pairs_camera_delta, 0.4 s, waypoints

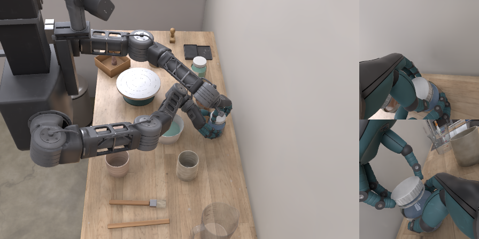R 161 24 1565, 86 32 39, 0 77 -63, 65, tips 15 9 124, 21 88 125, 4 89 125, -12 91 122. L 167 -9 1512, -8 63 77, -72 50 -48, 55, tips 13 -12 124, 20 -80 125, 4 -83 125, -13 -79 121. Base. Camera 1249, 7 -64 -77

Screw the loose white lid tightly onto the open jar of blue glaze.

R: position x=+0 y=+2 z=+1 rotation rx=+0.3 ry=-0.3 rz=-0.2 grip=-15 thumb thumb_x=+3 thumb_y=+47 thumb_z=-13 index index_x=-1 index_y=-28 index_z=-4 middle middle_x=+0 middle_y=-16 middle_z=-2 ring ring_x=+0 ring_y=-8 ring_z=+0 | L: position x=-2 y=+3 z=+0 rotation rx=-2.4 ry=+19.0 rz=+23.1 grip=-15 thumb thumb_x=+3 thumb_y=-36 thumb_z=-8 index index_x=-1 index_y=+17 index_z=-3 middle middle_x=+0 middle_y=+13 middle_z=-2 ring ring_x=+1 ring_y=+4 ring_z=-1 | base forward=+0 left=-1 turn_left=+0.0
